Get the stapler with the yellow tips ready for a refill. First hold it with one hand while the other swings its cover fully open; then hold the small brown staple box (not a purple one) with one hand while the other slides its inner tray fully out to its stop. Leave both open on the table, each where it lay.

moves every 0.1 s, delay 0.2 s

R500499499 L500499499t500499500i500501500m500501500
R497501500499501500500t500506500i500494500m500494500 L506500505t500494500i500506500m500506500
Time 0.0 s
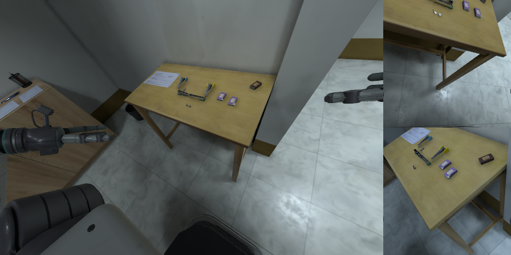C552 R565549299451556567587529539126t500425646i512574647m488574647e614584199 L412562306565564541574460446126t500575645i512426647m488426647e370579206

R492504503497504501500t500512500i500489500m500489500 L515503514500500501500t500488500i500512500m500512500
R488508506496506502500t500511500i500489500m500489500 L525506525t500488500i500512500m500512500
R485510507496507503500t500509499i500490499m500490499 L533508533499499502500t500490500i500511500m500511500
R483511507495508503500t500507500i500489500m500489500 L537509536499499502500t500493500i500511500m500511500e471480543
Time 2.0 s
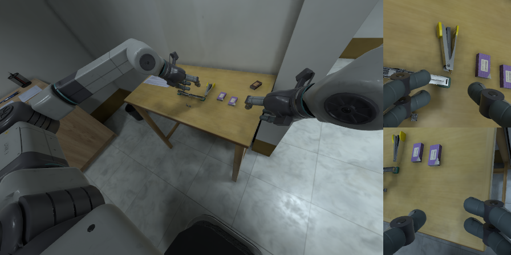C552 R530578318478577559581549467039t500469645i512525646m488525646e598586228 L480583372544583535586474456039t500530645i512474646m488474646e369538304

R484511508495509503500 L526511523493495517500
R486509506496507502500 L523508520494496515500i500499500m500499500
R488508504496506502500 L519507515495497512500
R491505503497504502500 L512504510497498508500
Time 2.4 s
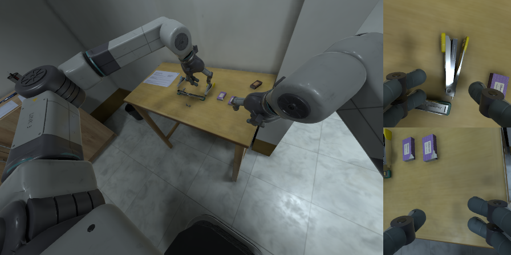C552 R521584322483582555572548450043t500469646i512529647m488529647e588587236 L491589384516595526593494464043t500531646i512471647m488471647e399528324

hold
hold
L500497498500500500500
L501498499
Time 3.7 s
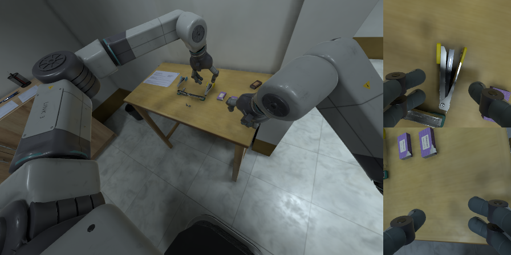C552 R519585323483583553569548446043t500469646i512529647m488529647e586587237 L495590386508597523594500466043t500531646i512470647m488470647e407526327

Lt500499500i500502500m500502500
L500504498t500498500
L500512498500501500500t500499500i500501500m500501500
L500518498500502500500t500498500i500502500m500502500
L500520497501503500500t500499500i500501500m500501500
L500517497
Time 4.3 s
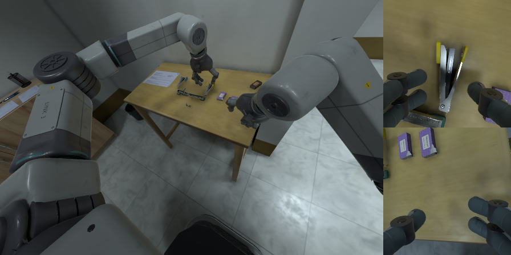C552 R519585323483583553569548446043t500469646i512529647m488529647e586587237 L494593386508597522594500465041t500529646i512472647m488472647e407526327

L500513498
L501509499
L500508499
L500505498
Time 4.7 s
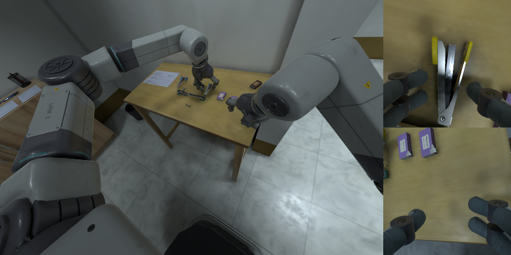C552 R519585323483583553569548446043t500469646i512529647m488529647e586587237 L495601386509597523593500463039t500529646i512472647m488472647e407529328

hold
hold
Lt500496500i500504500m500504500
Lt500495500i500505500
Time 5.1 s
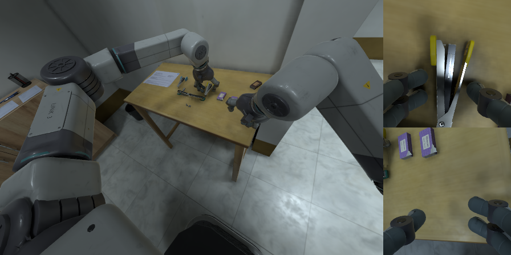C552 R519586324483583553569548446043t500469646i512529647m488529647e586587238 L495603386509597523593501463039t500529646i512472647m488472646e408529328

Lt500495500i500505500
L500502498t500495500i500505500m500504501
Lt500495500i500505500
Lt500495500i500505500m500504500
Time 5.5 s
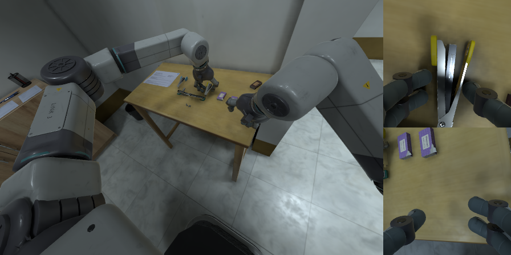C552 R519586324483583553569548446043t500469646i512529647m488529647e586587238 L495603386508597523593501463031t500523646i512478647m488473646e408529328

Lt500495500i500505500m500505500
Lt500498500i500502500
Lt500501500i500500499
hold
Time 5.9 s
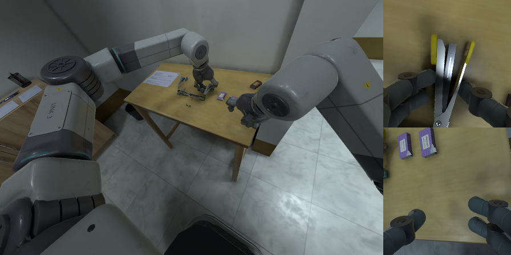C552 R519585324483583553569548446043t500469646i512529647m488529647e586587238 L495603386508597523593501463025t500519646i512481647m488474647e408529328

Lm500505500
Lt500499500
Lm500501500
Lt500495498i500503499m500503499
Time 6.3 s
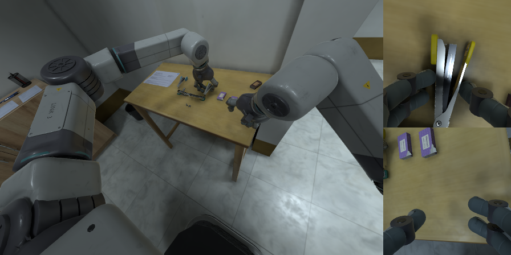C552 R519585324483583553569548446043t500469646i512529647m488529647e586587238 L494603386508597523593501463026t500520646i512481646m488474647e408529328

Lt500492497i500505499m500506499
Lt500491496i500507498m500508498
L500500498t500493498
L500497498i500507498m500506499
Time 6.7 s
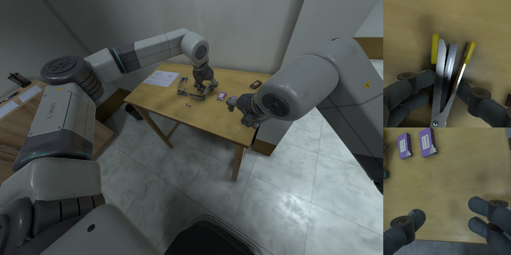C552 R519585323483583553569548446043t500469646i512529647m488529647e586587238 L494603386508597523593501463020t500516644i512482646m488476645e408529328

L501489498i500507498m500503500
L501477498t500497500i500505499m500501501
L500471493500501499500m500500501
L501478478500504500500
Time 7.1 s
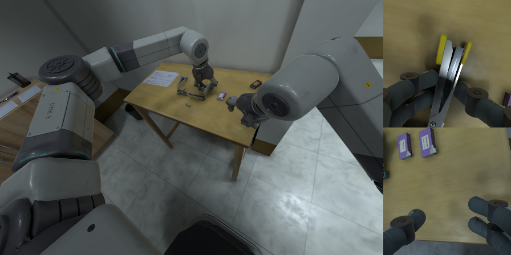C552 R518585323483583553569548446043t500469646i512529647m488529647e586587237 L495599385509597523593500463016t500515644i512484646m488480645e407527327

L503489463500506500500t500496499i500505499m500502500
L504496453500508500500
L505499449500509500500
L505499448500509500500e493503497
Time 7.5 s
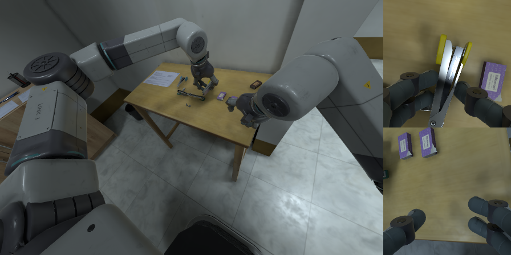C552 R518585323483583553569548446043t500469646i512529647m488529647e586587237 L495594374511597522590500457016t500515645i512484646m488480646e403525326

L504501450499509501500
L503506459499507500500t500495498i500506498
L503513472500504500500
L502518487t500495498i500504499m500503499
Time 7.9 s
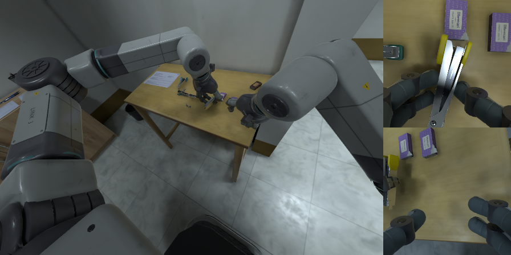C552 R519586324483583553569548446043t500469646i512529647m488529647e586587238 L497595353514597521583500445016t500515645i512484646m488480646e398526324

L500519496499501500500t500496499i500502500m500504499
L500513499t500502502i500499502m500501501
L500507499t500512503i500491502m500498502
Lt500518502i500485501m500492501
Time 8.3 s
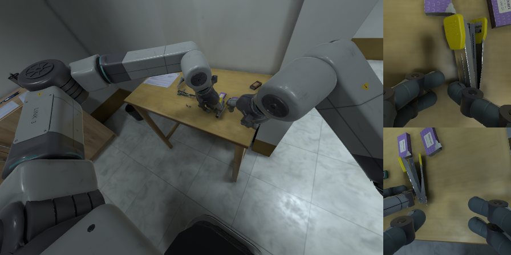C552 R519586324483583553569548446043t500469646i512529647m488529647e586587237 L498604348514597520582500443006t500509643i512489645m488483645e398527324

L500501499t500519501i500483501m500485501
Lm500483501
Li500493500m500482502
Lm500484502
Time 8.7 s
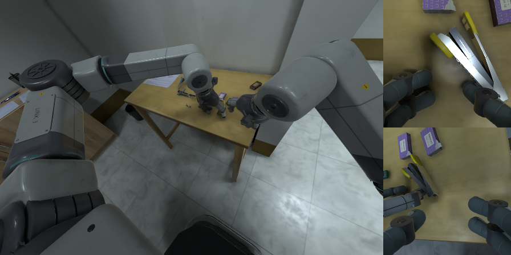C552 R519586324483583553569548446043t500469646i512529647m488529647e586587238 L498604348514597520582500442037t500529646i512473647m488477645e398527324

Lm500486502
Lm500488502
hold
hold
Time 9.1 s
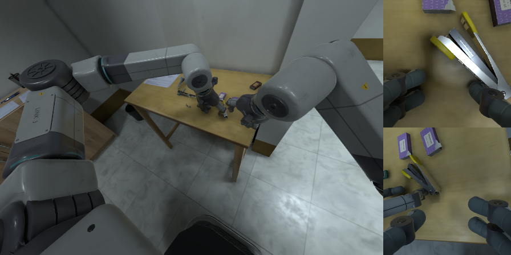C552 R519586324483583553569548446043t500469646i512529647m488529647e586587238 L498604348514597520582500443045t500531646i512470647m488468645e398527324

L499498500t500504500i500496500m500487502
L499489500t500508500i500492500m500482501
L499481500501501500500m500484500e497499499
L499478501502505499500m500499500e495501498
L497481502504509497500m500508500
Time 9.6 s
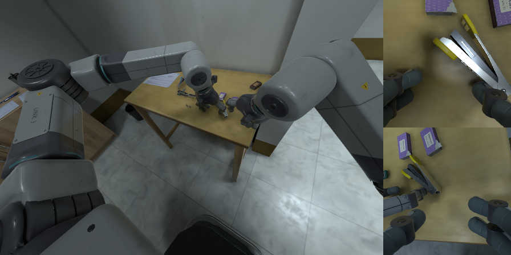C552 R519586324483583553569548446043t500469646i512529647m488529647e586587237 L497601348514597520582500442059t500536646i512466647m488455647e398527324

L494485505506513496500m500510500
L493489506506515496500
L493491507507516495500
L493491507507517495500
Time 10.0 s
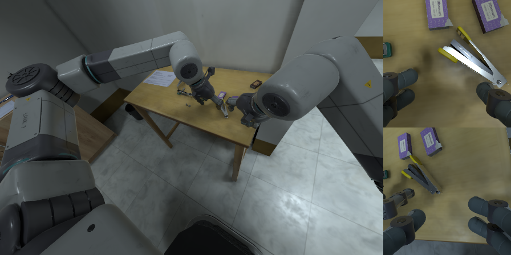C552 R518585323483583553569548446043t500469646i512529647m488529647e586587238 L495594350522595523572501430061t500539646i512463647m488460647e392527321

L493491507507517495500
L493491507507516495500
L493491507507516495500
L494490507507516496500
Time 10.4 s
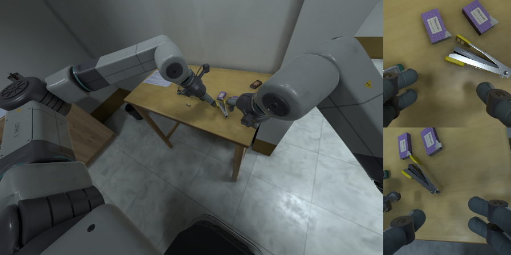C552 R519585323483583553569548446043t500469646i512529647m488529647e586587238 L493590354535590526552504415060t500539646i512463647m488461647e382530315

L493491507507517496500
R498500502 L493491507507517495500
R492503511 L493491507507517495500
R484505521 L493491507507516495500
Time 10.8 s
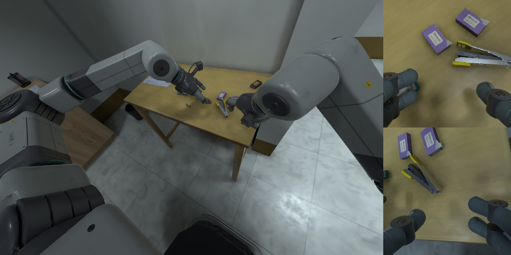C552 R518585324483583553569548446043t500469646i512529647m488529647e585587238 L490586358550583524527511404060t500539646i512463647m488461647e373536308

R477508531 L493491508507516495500
R474510536e470493519 L493491508507516495500
R478509531 L494492507506515496500
R484505521 L496493504505512497500
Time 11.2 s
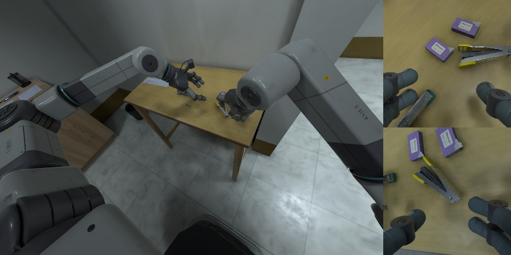C552 R510590337483584552569548446043t500469646i512529647m488529647e576584245 L487583362561577519504520402060t500539646i512463647m488461647e369539304

R493502510 L498496501503507498500
L500497499
hold
hold
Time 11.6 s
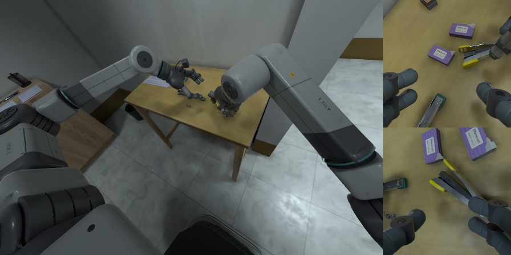C552 R506592344483583553569548446043t500469646i512529647m488529647e572583248 L486582364566574515493525403060t500539646i512463647m488461647e369540303

hold
hold
L500499499
L501499498
L501499498
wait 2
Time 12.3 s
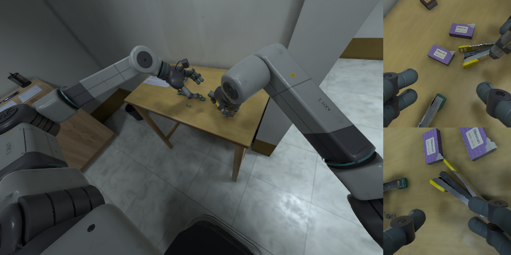C552 R506592343483583553569548446043t500469646i512529647m488529647e572583248 L486582363566574515494525403060t500539646i512463647m488461647e369540303

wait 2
L500498499
L499498499500499501500
L498498499
L498498498501499501500
L498498499
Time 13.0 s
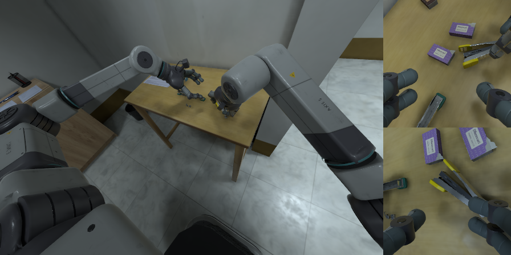C552 R506592343483583553569548446043t500469646i512529647m488529647e572583248 L486582364565575515494525403060t500539646i512463647m488461647e369540303

L498498499500498500500
L497498499500497501500
L497498498
L497497498500498501500
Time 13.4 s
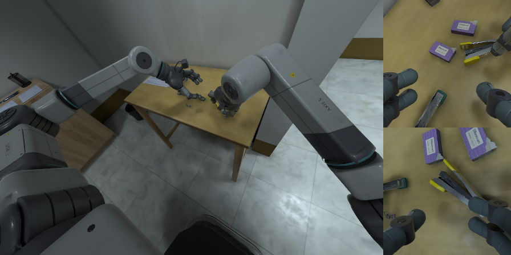C552 R506592343483583553569548446043t500469646i512529647m488529647e572583248 L485582364564575517497525403060t500539646i512463647m488461647e368540302

L496498499500497501500e500497501
L496498499500497501500e500497501
L496498499500496501500e500497501
L496499499500496501500e500499501
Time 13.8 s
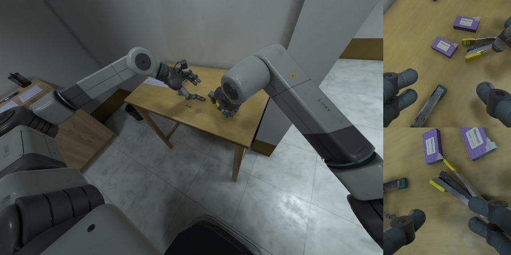C552 R506592344483583553569548446043t500469646i512529647m488529647e572583248 L483583364562576520500525403060t500539646i512463647m488461647e367540302

L496499498500497500500e499499499
Re498502503 L496499498500497500500
L497498498500496501500e500500500
L498499498500496501500e500499501
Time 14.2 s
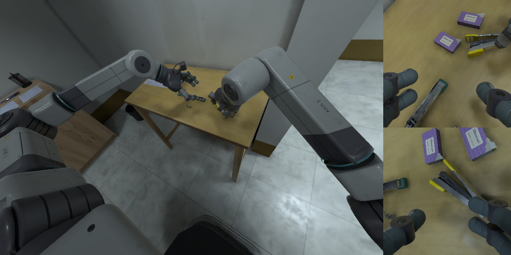C552 R506593344483583553569548446043t500469646i512529647m488529647e572583248 L481583364560576523505525403060t500539646i512463647m488461647e366541300

L498496497501496500500e500498500
L498499496500496500500
L499499497500497500500
L501499498500497500500
